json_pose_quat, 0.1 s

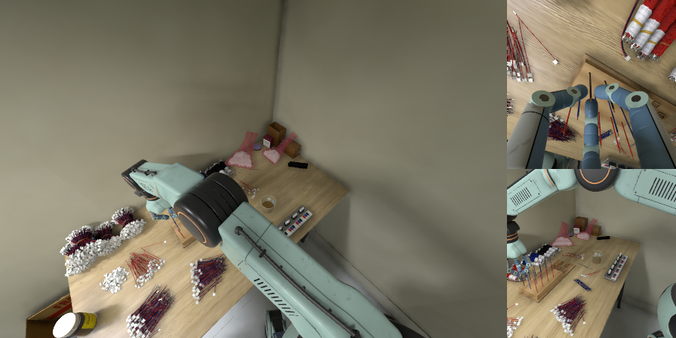R 410 527 117, 0 0 -100, 62 -79 0, 11, tips 0 -14 146, 11 6 146, -11 6 146. Base. Camera 50 207 796, 65 -3 -76, -5 -100 0
{"arm": {"position": [0.410, 0.527, 0.117], "rotation": [0.002, 0.945, 0.326, -0.002], "gripper": 0.011, "thumb": [0.000, -0.014, 0.146], "index": [0.011, 0.006, 0.146], "middle": [-0.011, 0.006, 0.146]}, "base": [0.000, 0.000, 0.000]}

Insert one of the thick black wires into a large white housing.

{"arm": {"position": [0.410, 0.528, 0.114], "rotation": [0.001, 0.945, 0.326, -0.001], "gripper": 0.013, "thumb": [0.000, -0.015, 0.147], "index": [0.013, 0.007, 0.147], "middle": [-0.013, 0.007, 0.147]}}
